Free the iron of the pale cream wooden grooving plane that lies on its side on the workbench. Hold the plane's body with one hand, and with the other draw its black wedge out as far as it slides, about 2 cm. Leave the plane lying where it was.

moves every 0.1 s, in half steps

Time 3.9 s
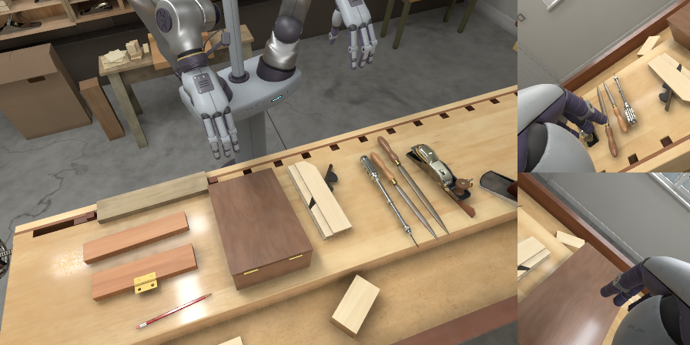C551 R469638392500600500542500409106t516488636i528615637m505616638r482616634 L549631457500600499458501591106t517512636i528385637m505384638r482384634

hold
Lm500501500
Lm500519500r501510502
Lm500542495r504541499
Lm500565476r506569479
Li500501500m500559461r505569459
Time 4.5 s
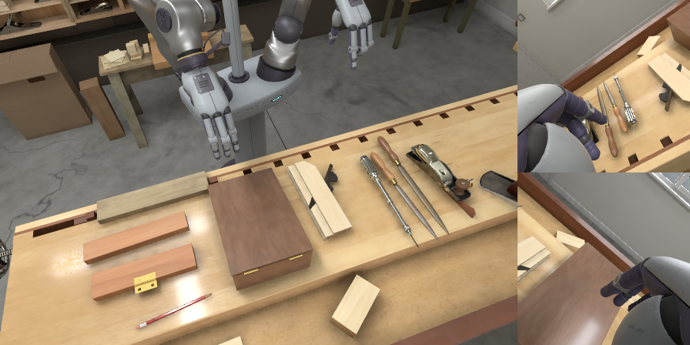C551 R469638392500600500542500409106t516488636i528615637m505616638r482616634 L549631457500600499458501591083t517512636i528385637m505440626r487440626

Lr503542463
hold
Lm500504494r500505490
Li500501500r500503491
R510502496498494500500t500505501i500495501m500495500r500495500 L500502492500496500500t500494501i499509501
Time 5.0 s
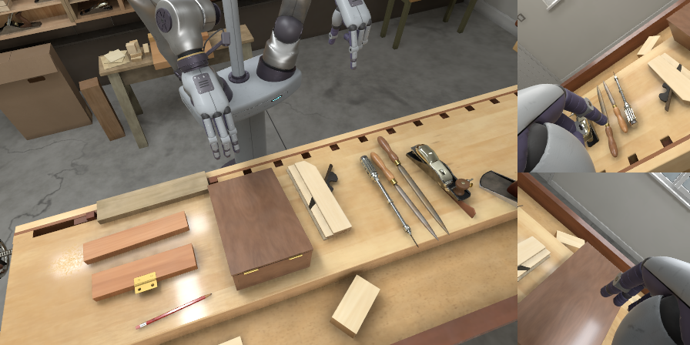C551 R469638392500600500542500409106t516488636i528615637m505616638r482616634 L549631457500600499458501591070t517512636i528387637m505464598r489469590

R526504492494486502500 L498504478498492502500t500489501i499514501
R544506486490478502500i500495500m500495500r500495500 L496508464498488504500t500487501i499514501
R556508482488470502500t500504501i500499500m500499500 L494512456496482506500t500488500i499512500
R562512480488466504500t500511502i500495501m500498500 L494516450496480506500t500489500i499511500
R564512480486464504500t500503500i500498500m500499500r500499500 L494516448496480506500t500489500i499510500
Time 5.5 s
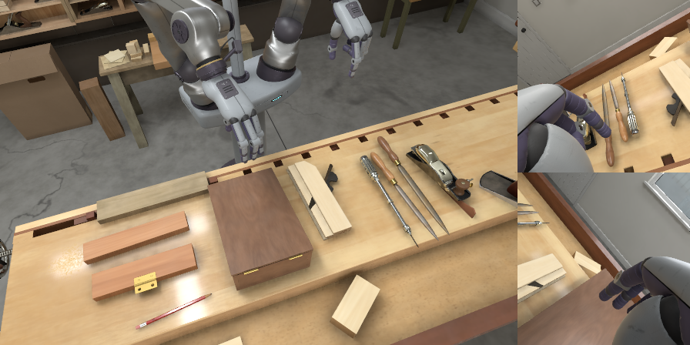C551 R483640387498599490564494423094t517499638i528607639m506610638r483610634 L547634446496600497445501584041t517494637i526408638m506464598r489469588

R564512480486464502500t500506501i500496501m500497500 L496516448496480508500t500490500i500504500
R562514480486464502500t500494499i500502499m500499500 L496518450494480506500t500496500i500504500
R562516480486466502500 L494520450494480506500t500497500
R560518480486466502500 L494520450496480506500t500498500i500504500
R562520480486464502500 L496522452496480506500t500487499i499514498m500501496r500501496
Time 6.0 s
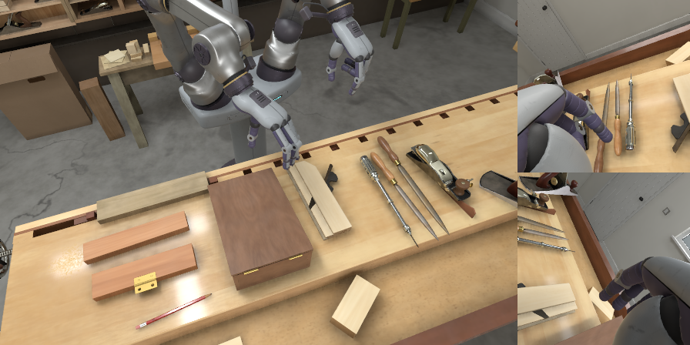C551 R500644381501597477585487449098t516494637i528608638m506609638r483609634 L546639432491599492430500572030t517486637i526414638m505464598r489469588

R560520478486466502500 L494526454496480506500t500499500i500502500m500499500r500501500
R560522480486466504500 L494528454496480506500t500501500i501497500m500499501r500500501
R558526480486464504500 L494530454496480506500m500499502
R556528482486464502500 L496530458496480506500m500500501
R554532480486464502500 L494534458496480506500
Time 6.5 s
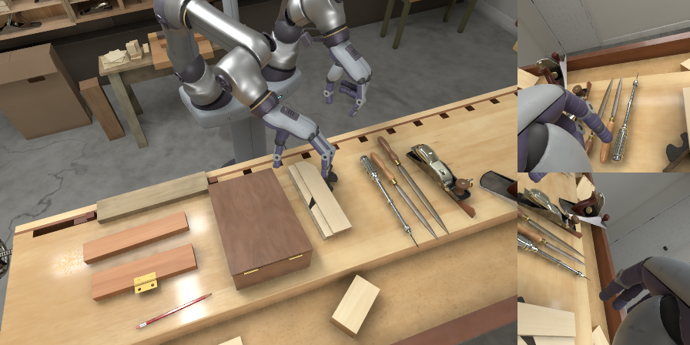C551 R516651375508594466597485481098t516494637i528608638m505609638r483609634 L544646420487598486418497557029t517484637i526414638m506463598r489469588

R554536482486464504500 L496536460494480506500i500499500
R552540482488464504500 L496538462494480506500
R546544484486466502500 L496540466496482506500
R540550484486466502500 L496544468496482506500
R534552486486466504500 L496544472496480506500
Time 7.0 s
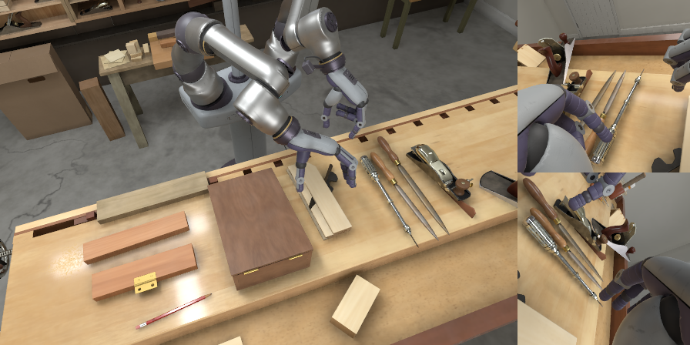C551 R529663370517589458598488515098t516494637i528608638m506609638r483609634 L543657410485597479409494542030t517485637i526413638m506463599r489469588

R528554490488468504500 L496544476496482506500
R518548494490472502500 L498538482496486504500
R508538496492480500500 L500528490498488504500
R504524498494488500500 L498516494498492502500
L500508498
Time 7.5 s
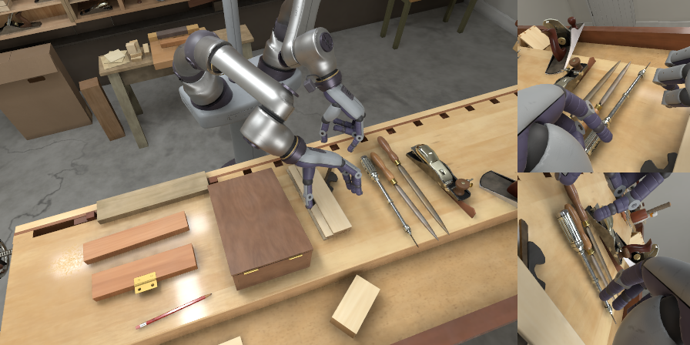C551 R533672369524586455593492535098t516494637i528608638m506609638r483609634 L542665406484595475406492532030t517485637i526413638m506463599r489469588

R500502500 L500502500500500500500
hold
Lt500499500i500501500
R502508492 L500506500500498502500t500494500i500506500
R508522480 L500514498500494502500t500488500i499512500
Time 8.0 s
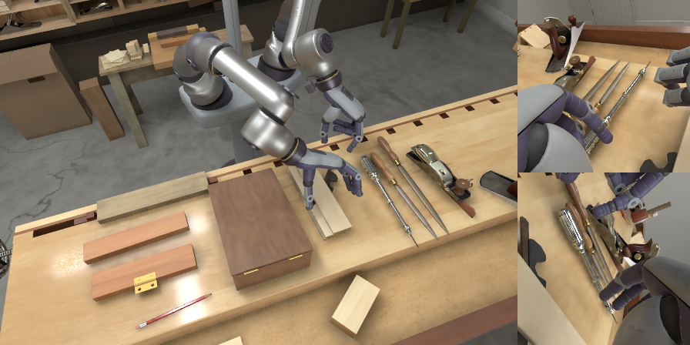C551 R533674368524586455593492535098t516494637i528608638m505609638r483609634 L543666406483595475405491531025t517482637i525417638m505463599r489469588

R510536476502500500500 L502522494498492502500t500496500i500504500
R506544480 L502528492498490504500t501484497i499515497m500502496r500501497
R504550488 L502532492498488504500t500498500i500503500m500501500r500500501
R504550492 L500532492498488504500t500498500i500503500m500500501r500500501
R502542496 L502528494498488504500t500495499i500506499m500500501r500500499
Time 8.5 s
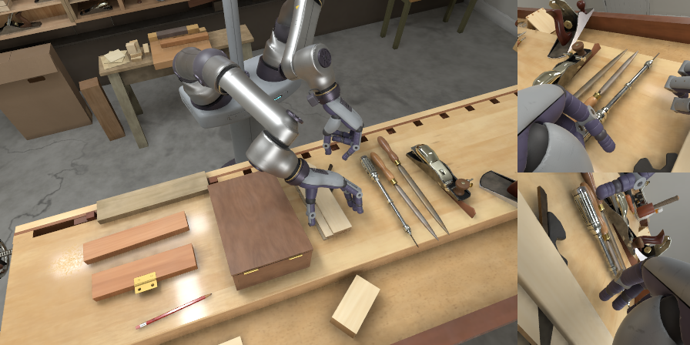C551 R535686364524587456593491534098t516494637i528608638m505609638r483609634 L543674404483594472403489521010t517472636i524427638m506464598r489470588

R500526498 L502520496498492502500t501481495i498519494m500501496r500501495
R500514500 L500512498498496500500t500498500i500502500m500499500r500500499
L500506498500498500500t499507502i501491502r500499502
hold
hold
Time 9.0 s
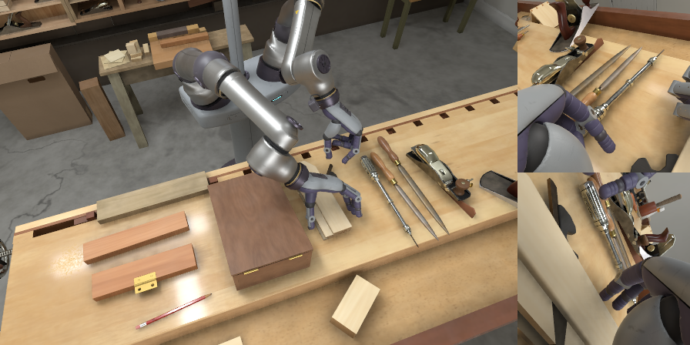C551 R535689364524586456593491534098t516494637i528608638m506609638r483609634 L543676403483594470402488518009t516471637i524427638m506463598r489469588

Ri500498500m500499500 Lt500499500m500500501r500500501
R498500500t500504500i499494500m500495500r500495500 Lt500493500i500503500
R496500498
R496500498i499494500m500495500r500495500 Li500503500
R496500498t500503500i499494500m500495500r500495500 Li500503500
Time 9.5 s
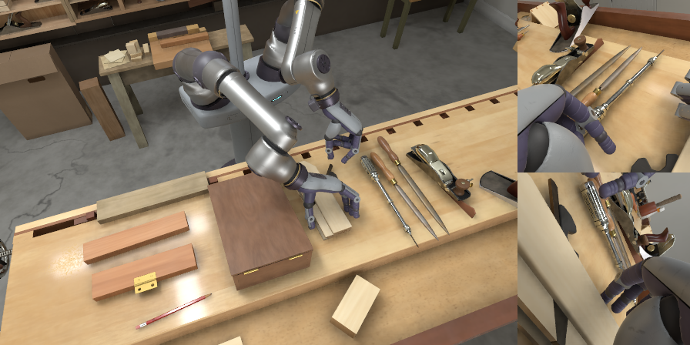C551 R534689363524586456593491534088t516498637i527601638m505603638r483604634 L543676403483594470402488518002t517465637i524429638m505463599r489469588

Rt500503500i499494500m500495500r500495500 Li500503500
Rt500503500i499494500m500495500r500495500 Li500503500
Rt500503500i499494500m500495500r500495500 Lt500497499
Rt500503500i499494500m500495500r500495500 Lt501489497i499508497m500502496r500501496
Rt500503500i499495500m500495500r500495500 Lt500499500i500499500m500501500r500501500
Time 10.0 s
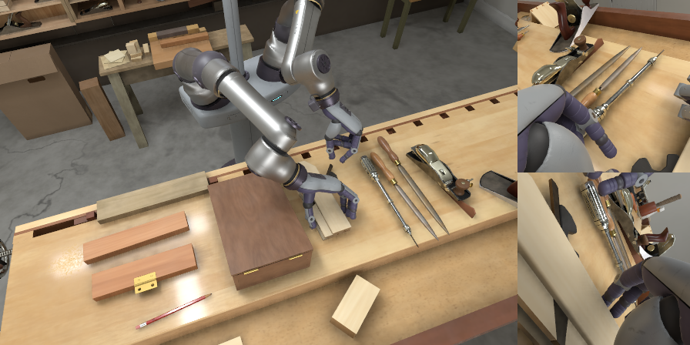C551 R534689363524586456593491534075t516502637i526593638m505595638r484596634 L543676403483594470402488518000t517460636i524436636m506464598r489470587

Rt500503500i500501500m500495500r500495500 Lt500495499i499505499m500501498r500501498
Rt500498500m500495500r500495500 Lt499501500i500499501m500502495r500501495
Rm500499500r500495500 Lr500501495
Rt501513500i499491499m500497499r500495500 Lt499503501i500496501m500500502r500499503
Rt502529499i499483499m500493499 Lt499503501i500498501m500499503
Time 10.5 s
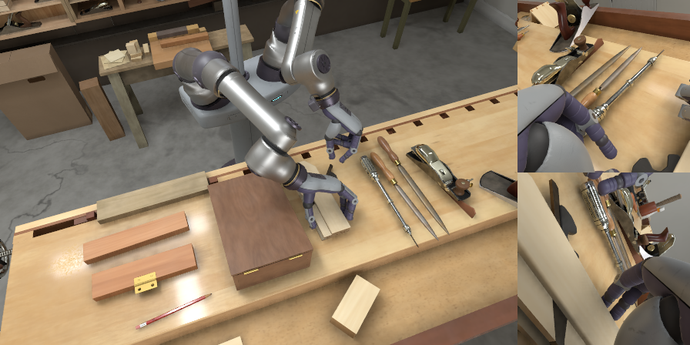C551 R534689363524586456593491534070t515505637i526591638m505592638r485589634 L543676403483594470402488518000t517463636i524434637m506465596r489470585

Rt503539495i498478497m500488497
Rm500489498 Lm500499502
Rt504537494i498476496m500486497r500496500
Rm500485497
L500500498
L496504484
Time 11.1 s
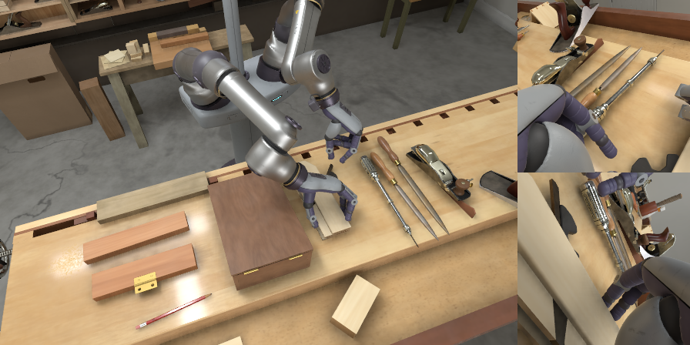C551 R534689363524586456594492534067t515508637i526590638m505592638r485584634 L543676403483594470402488518000t517464637i524434638m505464598r489469588

R500502500 L492510468
L490522462500502500500
L490530464
L494534474
L498534486
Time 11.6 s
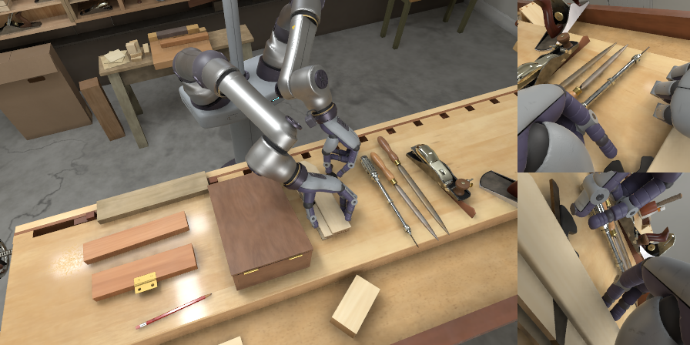C551 R534689363524586456594492534067t515508637i526590638m506592638r485584634 L541682395483594471403488519000t517464637i524434638m505464599r489469588

L500528496
L498520498
L500512500
L500514500500502500500
Li500499500
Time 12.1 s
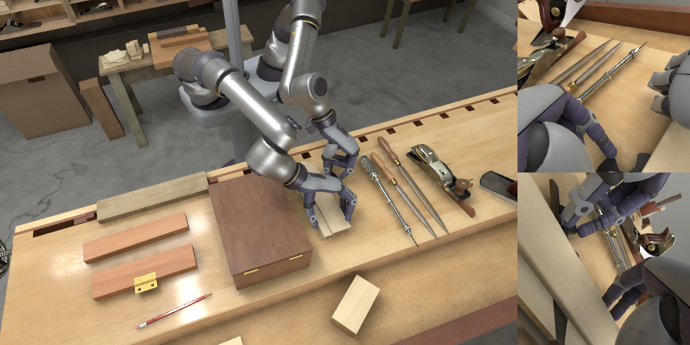C551 R534689363524586456594492534067t515508637i526590638m506592638r485584634 L541685394483594470403488520000t517464637i524434638m505464599r489469588

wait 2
Lt500495500i500504500
L498516500i500499500
Li500499500
Lt499493500
hold
Lt499492499
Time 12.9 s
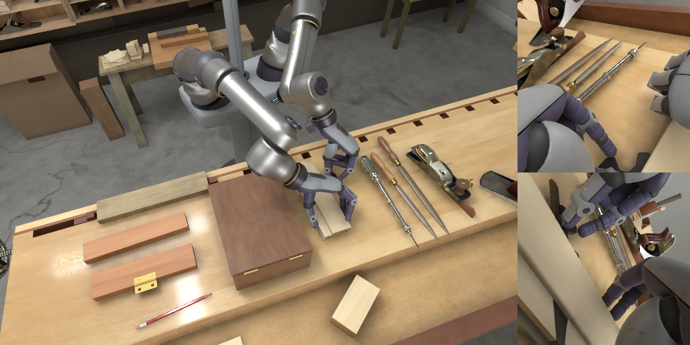C551 R534689363524586456594492534067t515508637i526590638m506592638r485584634 L541685394482594470403488520000t517462638i524433638m505463599r489469588

Lt499490499
Lt500488496i499507498m500501498r500500499
Lt501474490i498521492m500502495r500501496
Lt503462482i497532484r500502495
Rt506536494 Lt503461481i497532483m500502495r500501495
Lm500502495r500501495
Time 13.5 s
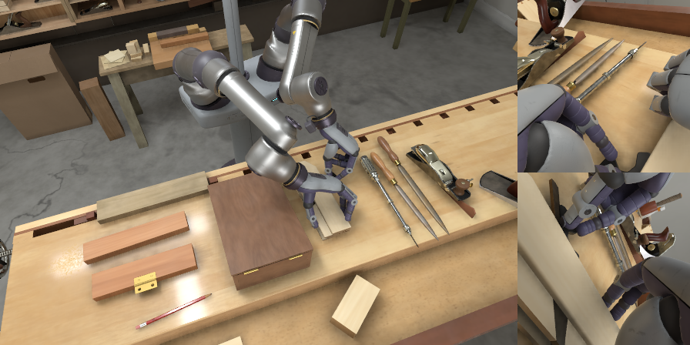C551 R534689363524586456594492534067t515508637i526590638m506592638r485584634 L541685394482594470403488520000t518460638i523437637m505463596r489471583

Lm500502495r500501495
L500518500m500502495r500501495
Lt504460480m500502495r500501495
R500502498 L500516502m500502495r500501495
R498502496 L502514506m500502495r500501495
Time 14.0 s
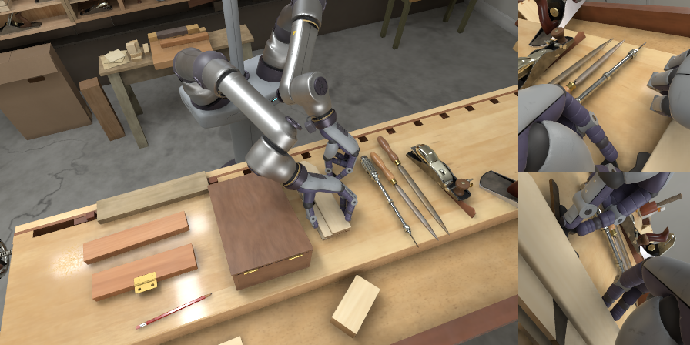C551 R534689363524587456593492534067t515508637i526590638m505592638r485584634 L541685394482594470403488520000t518460638i523438637m505465592r489472575

R496502494 L506512510m500502495r500500495
R496502492 L508512516502498500500
R496502492500500500500 L510512520m500501495
R496502492 L510512520
L510512518m500501495r500500499
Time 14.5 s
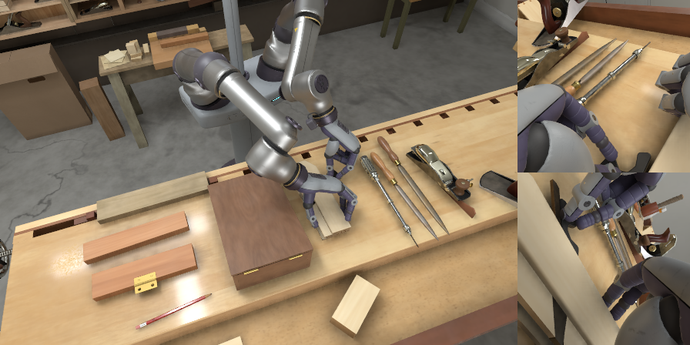C551 R534688363524587456593492535067t516509637i526591638m505592638r485584634 L542685397482593469403488520000t518460638i523437637m505466588r489472571

L508512518m500501495
L508512520
L510512520m500501495
R496502490 L510512518
R494502488 L508512518m500501495
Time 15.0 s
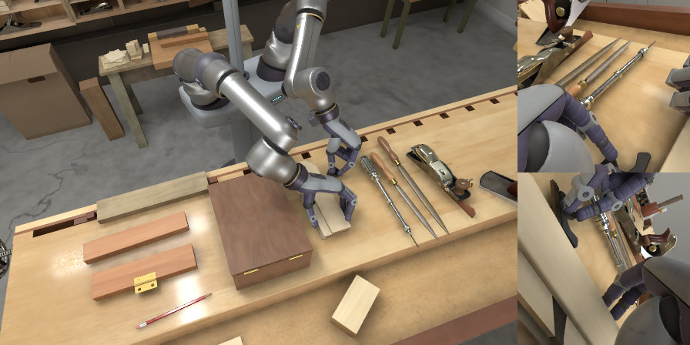C551 R534688363524587457593492535067t517509637i526591638m505592638r485584634 L543685399482593469403489521000t518460638i523437637m506467583r489472570

L508510516
Rt503534495i498474496
L506510512
R496502492 L504508506
R498502494 L502504502
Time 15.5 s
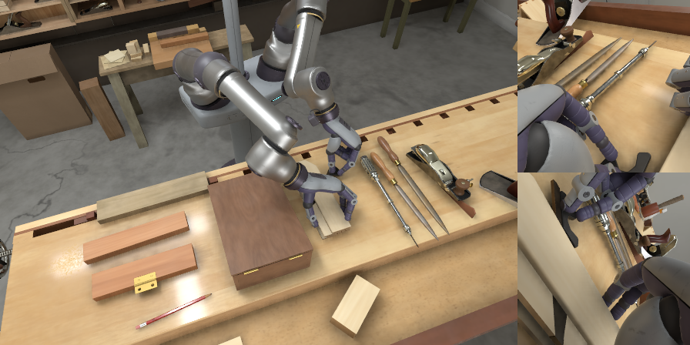C551 R534688363524587457593492535067t517509637i526592638m506592638r485584634 L543685399482593469403489520000t518459638i523437637m505468582r489472570

R500502498 L500502498
L498500498
R500502498t502535495 L498500498
Lt504464483i498529484m500500497
Lt502471488i498522489m500501496r500500499
Lt501478492i499515494
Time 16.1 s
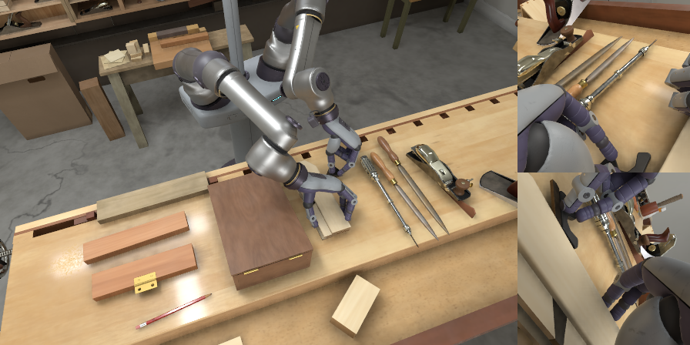C551 R534688363524587456593492535067t515508637i526590638m505591638r485584634 L543685399483594470403488519000t517459638i523437637m505468581r489472570

Rt501519499i499488499m500493499 Lt501482493i499512495m500501498r500500501
Rt501500500i500501500m500501500 L500498500t500497497i500500498m500500505r500500508
Rt500499500r500501500 Lt499515500i501487501m500500510r500500513
Rt500499500i500502500m500502500r500502500 Lt499521500i501483501m500498510r500499513
Rt500499500i500502500m500502500r500503500 Lt499521500i501484501m500497509r500498510
Rt501498500i500502500m500503500r500504500 Lt500510499i501492500m500496509r500497507
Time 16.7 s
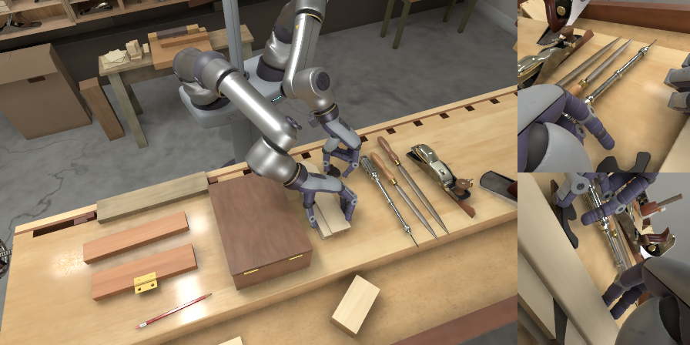C551 R534689363524587456593492535072t515505637i526593638m505594638r485586634 L543685399483594470403488519016t516477637i525421638m505467591r489472584

Rt501492500i501509500m500508500r499513500 Lt500503500i500498500m500497507
Rt502486499i501513500m500513500r498521500
Rt501487499i501513500m500512500r498519500
Rt501495500
hold
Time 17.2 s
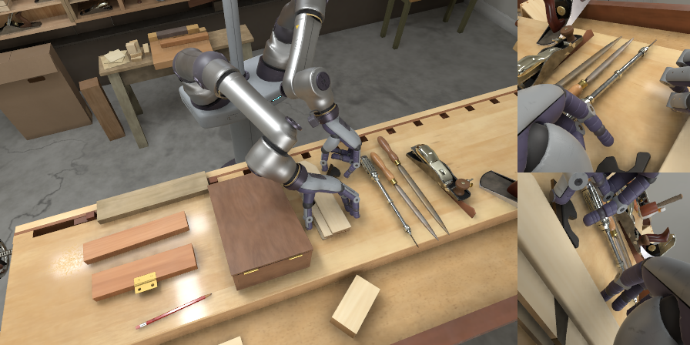C551 R534689363524587456593492535101t516491636i528608638m505608638r483608634 L543685399483594470403488519022t516480637i525419638m505464598r489469588

Rt500503501
hold
R502500500t500501500 L500498500
R504498502 L500494500
R506498502 L500488500
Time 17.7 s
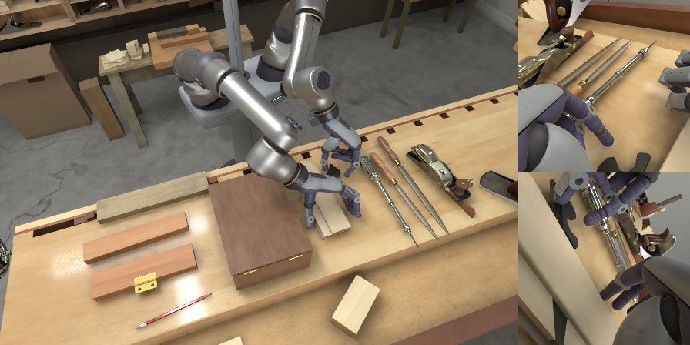C551 R534689363524587456593492535099t517494637i528609638m505609638r483609634 L543684399482594470403488519022t516480637i525419638m505464598r489469588

R504486502 L500478500
R500472502 L500466500
R496452502 L502452504
R492440502 L502440506
R486430506 L504432512
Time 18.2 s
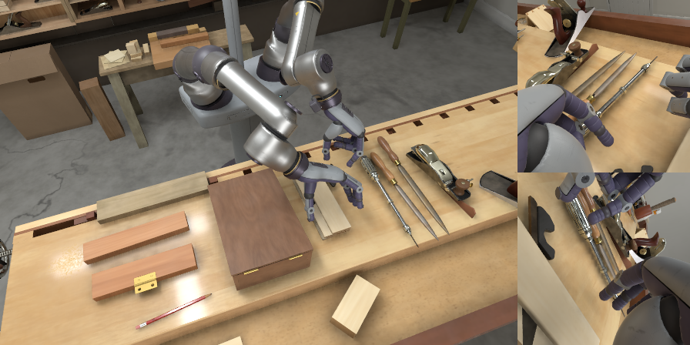C551 R534677364524587456593492535099t517494637i528609638m505609638r483609634 L543672400483594470403488519022t516480637i525419638m505464598r489469588

R480432510 L506432520
R476436512 L510436526
R472446514 L510444530
R470456516 L510454532
R472468514 L508468530
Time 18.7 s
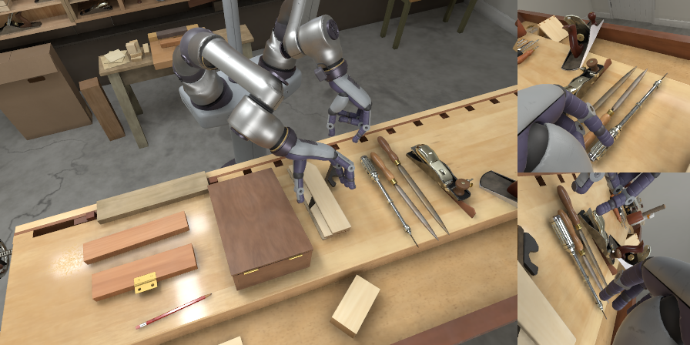C551 R526663368524586456593492535099t517494637i528609638m506609638r483609634 L546657408483594470403488519022t516480637i525419638m505464598r489469588

R480480510 L508482520
R490492504 L504492508
hold
hold
hold
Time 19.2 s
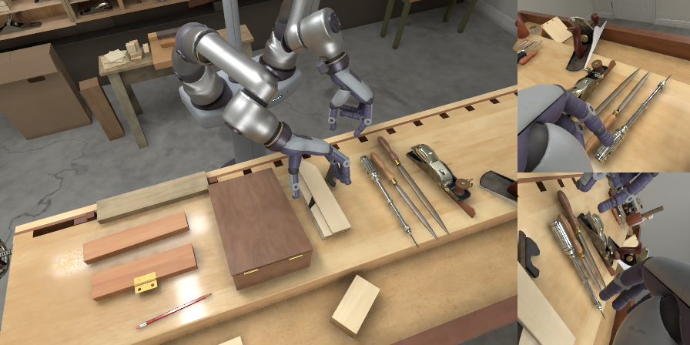C551 R524661368524587456593492535099t517494637i528609638m506609638r483609634 L546655409483594470403488519022t516480637i525419638m505464598r489469588

hold
hold
hold
hold
hold
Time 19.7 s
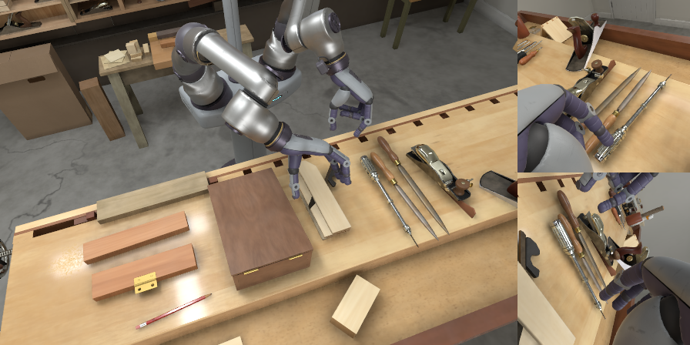C551 R525661368524587456593492535099t517494637i528609638m506609638r483609634 L546655409483594470403488519022t516480637i525419638m506464598r489469588

done
